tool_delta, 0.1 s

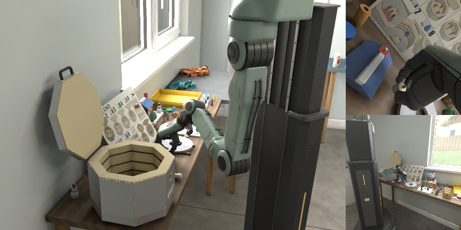R -14 800 1542, 4 97 23, -98 0 17, 15, tips 19 38 148, 31 73 151, 8 72 150, -13 48 74. Base. Camera 846, 0 38 93, 100 -1 0

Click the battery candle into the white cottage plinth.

R475498474501501502485t501511497i499494498m500497499r500501497 B500500500
